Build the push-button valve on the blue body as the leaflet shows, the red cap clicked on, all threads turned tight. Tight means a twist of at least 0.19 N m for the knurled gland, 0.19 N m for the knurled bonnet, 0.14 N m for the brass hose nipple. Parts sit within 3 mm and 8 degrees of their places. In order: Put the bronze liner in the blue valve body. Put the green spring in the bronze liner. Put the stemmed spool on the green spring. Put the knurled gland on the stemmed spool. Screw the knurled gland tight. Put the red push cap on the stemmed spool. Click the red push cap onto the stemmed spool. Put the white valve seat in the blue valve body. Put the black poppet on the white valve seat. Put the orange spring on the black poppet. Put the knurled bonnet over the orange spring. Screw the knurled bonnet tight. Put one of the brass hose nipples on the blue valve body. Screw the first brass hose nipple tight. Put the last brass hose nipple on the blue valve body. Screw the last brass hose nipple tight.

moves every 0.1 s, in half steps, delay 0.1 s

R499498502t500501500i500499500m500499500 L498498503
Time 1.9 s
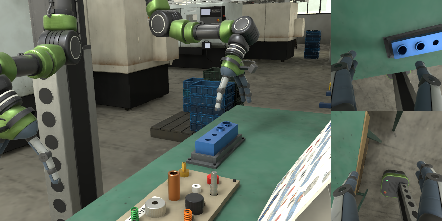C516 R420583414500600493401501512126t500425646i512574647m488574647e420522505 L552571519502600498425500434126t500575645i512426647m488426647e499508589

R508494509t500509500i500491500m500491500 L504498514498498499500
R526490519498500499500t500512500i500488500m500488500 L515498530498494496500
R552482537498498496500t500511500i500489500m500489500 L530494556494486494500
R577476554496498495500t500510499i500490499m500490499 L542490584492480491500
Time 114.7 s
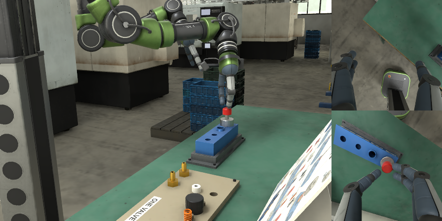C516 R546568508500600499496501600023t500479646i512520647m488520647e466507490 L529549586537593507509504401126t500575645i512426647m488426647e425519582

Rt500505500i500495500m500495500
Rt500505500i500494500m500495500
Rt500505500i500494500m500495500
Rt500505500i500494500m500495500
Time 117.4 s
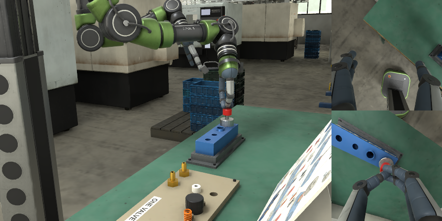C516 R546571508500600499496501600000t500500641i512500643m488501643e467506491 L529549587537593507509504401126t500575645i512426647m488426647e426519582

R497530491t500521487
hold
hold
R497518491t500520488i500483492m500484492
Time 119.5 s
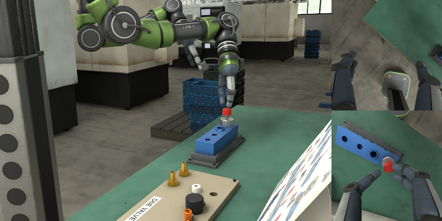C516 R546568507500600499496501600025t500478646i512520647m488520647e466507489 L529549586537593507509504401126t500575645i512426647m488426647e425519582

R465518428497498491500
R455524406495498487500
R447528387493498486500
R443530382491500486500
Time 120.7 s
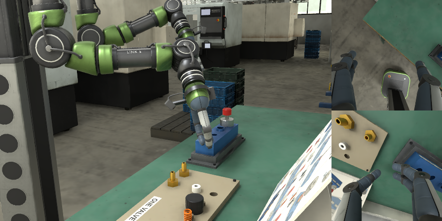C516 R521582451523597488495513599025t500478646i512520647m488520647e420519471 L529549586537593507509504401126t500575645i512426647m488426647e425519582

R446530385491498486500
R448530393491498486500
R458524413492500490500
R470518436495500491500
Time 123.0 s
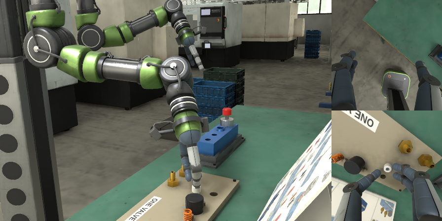C516 R514591423507600496490504599025t500478646i512520647m488520647e427519470 L529549586537593507509504401126t500575645i512426647m488426647e425519582

R501512497
R500518500504500507500
R498520501
R500516500
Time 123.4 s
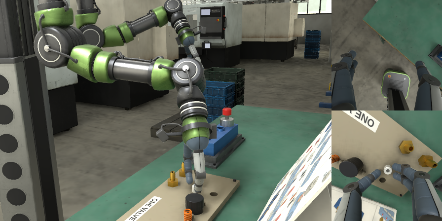C516 R514594423501600500489500599025t500478646i512520647m488520647e431519468 L529549586537593507509504401126t500575645i512426647m488426647e425519582

R498512501
R498508501
hold
hold
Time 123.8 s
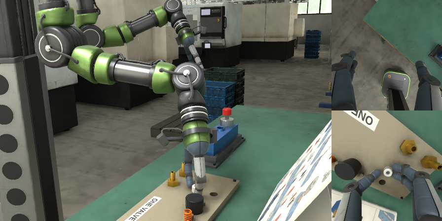C516 R514596423501600500489500599025t500478645i512520647m488520647e432519468 L529549586537593507509504401126t500575645i512426647m488426647e425519582

R498496501
R498494501
R498492501
hold
hold
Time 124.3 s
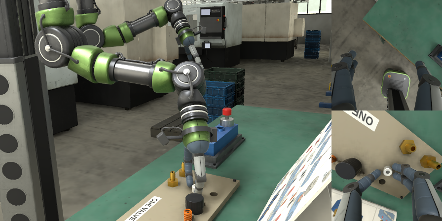C516 R514595423501600500489500599025t500478646i512520647m488520647e432519468 L529549586537593507509504401126t500575645i512426647m488426647e425519582

hold
Rt500504500i500496500m500496500
Rt500505500i500495500m500495500
Rt500505500i500495500m500495500
Rt500505500i500495500m500495500
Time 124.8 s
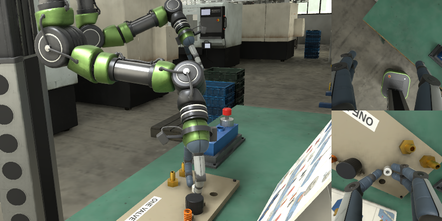C516 R514595423501600500489500599018t500482646i512517647m488517647e432519468 L529549586537593507509504401126t500575645i512426647m488426647e425519582

Rt500505500i500495500m500495500
Rt500505500i500495500m500495500
Rt500502499i500499499m500499499
Rt500505497i500497498m500497498
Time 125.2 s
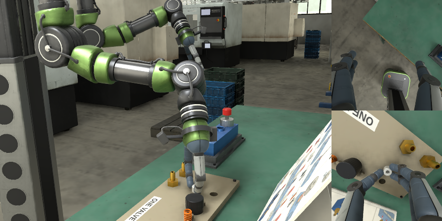C516 R514595423501600500489500599012t500485646i512514647m488514647e432519468 L529549586537593507509504401126t500575645i512426647m488426647e425519582

R498498501t500506497i500496498m500496498
R499482503500498500500
R500464506500494500500i500495499m500495499
R507442525500490500500
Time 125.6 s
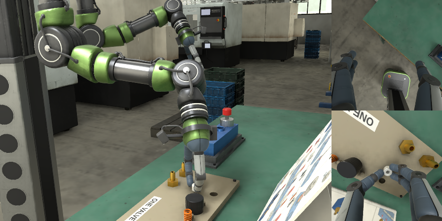C516 R514592424501600500488500599011t500486645i512514647m488514647e431519468 L529549586537593507509504401126t500575645i512426647m488426647e425519582

R514428548500486500500
R523426574500484500500
R528434594500482500500
R533448607501480502500
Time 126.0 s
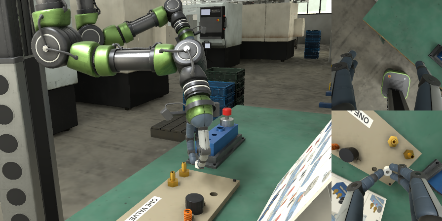C516 R518580435501600499479501598011t500486645i512514647m488514647e429519470 L529549586537593507509504401126t500575645i512426647m488426647e425519582

R536460612501480502500
R538470616502480499500
R538476618502482499500
R538482618502482499500
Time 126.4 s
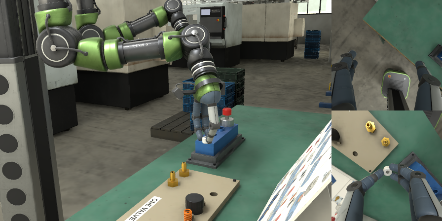C516 R524575452500600499469501595011t500486645i512514647m488514647e431519471 L529549586537593507509504401126t500575645i512426647m488426647e425519582

R538486618502480499500
R538492618502480499500
R538496618502480499500
R537502614501482502500
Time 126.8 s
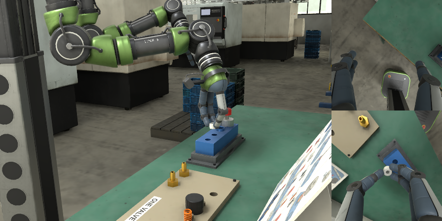C516 R532573476501600500457501590011t500486645i512514647m488514647e439518474 L529549586537593507509504401126t500575645i512426647m488426647e425519582

R534506605502484499500
R527510586502486499500
R520512565502488499500
R513514544
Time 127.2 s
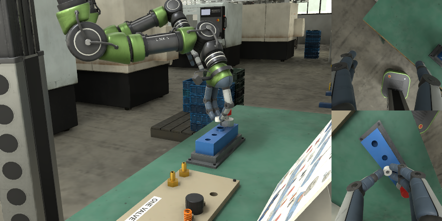C516 R537574492500600500449500586011t500486645i512514647m488514647e446516479 L529549586537593507509504401126t500575645i512426647m488426647e425519582

R508514529502494499500
R503514516
R500512506
R498510501
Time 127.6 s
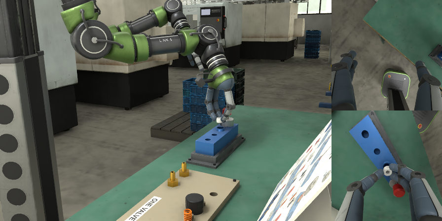C516 R539577496500600500446500584011t500486645i512514647m488514647e448515480 L529549586537593507509504401126t500575645i512426647m488426647e425519582

R497508499
hold
hold
hold
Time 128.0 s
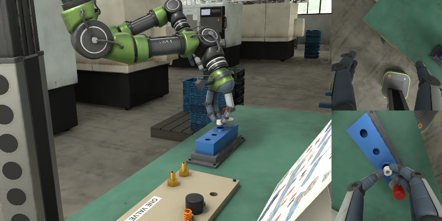C516 R539578496500600500446500584011t500486645i512514647m488514647e448515480 L529549586537593507509504401126t500575645i512426647m488426647e425519582

R499502498503500501500
R501508497505500502500
R502510495506500504500
R502508495505500502500
R501504497505500502500
